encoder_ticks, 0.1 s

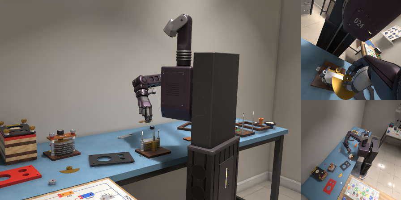R joints 88 37 -92 129 118 -68 -61, 270 -22 156, -1 1 -100, -83 55 1, 18, tips 13 22 104, 20 52 106, 5 53 105, -8 34 50, -17 32 47. Torso joints 646. Base. Camera -574 1004 455, 62 -77 -15, -78 -63 1
3049,2467,996,3517,3393,1278,1354,18,13,22,104,20,52,106,5,53,105,-8,34,50,-17,32,47,646,0,0,2048

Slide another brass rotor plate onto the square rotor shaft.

3048,2468,997,3514,3394,1276,1348,3,14,34,102,19,46,104,5,48,103,-8,34,50,-16,32,47,646,-38,10,2049
